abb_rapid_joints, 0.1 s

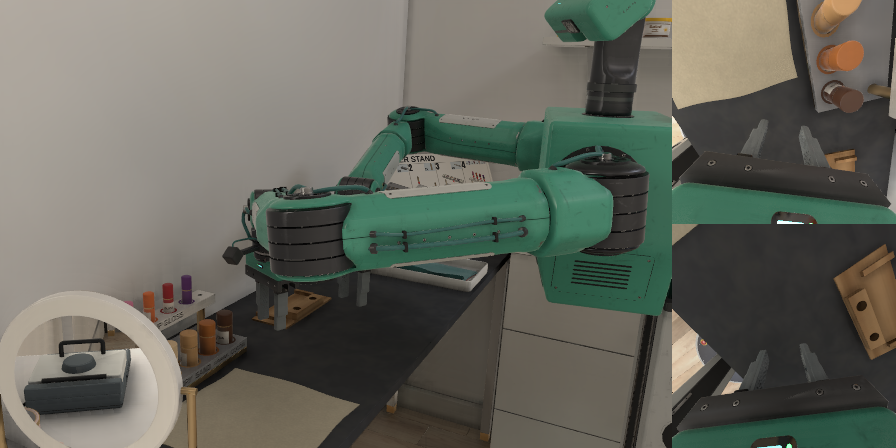R joints 93 22 -105 110 -93 75 -147, 486 -24 92, 1 0 -100, 82 -57 0, 47. L joints 86 33 -97 96 86 -81 118, 600 132 89, 0 -1 -100, 82 -58 1, 47. Torso joints 602. Base. Camera 187 1150 567, 27 -93 -26, -96 -29 3
T_ROB_R: MoveAbsJ [92.7,22.2,-105.3,110.2,-93.3,75.4,-146.9], vmax, fine, tool0;
T_ROB_R: g_MoveTo 46.6;
T_ROB_L: MoveAbsJ [86.0,33.2,-96.6,96.4,85.6,-81.1,118.5], vmax, fine, tool0;
T_ROB_L: g_MoveTo 46.7;
Set_torso [601.9];
Set_base [0.0,0.0,0.0];

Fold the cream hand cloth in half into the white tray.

T_ROB_R: MoveAbsJ [92.7,22.2,-105.3,110.3,-93.4,75.4,-146.9], vmax, fine, tool0;
T_ROB_L: MoveAbsJ [86.0,33.2,-96.6,96.4,85.6,-81.1,118.6], vmax, fine, tool0;
Set_base [0.0,0.0,6.6];
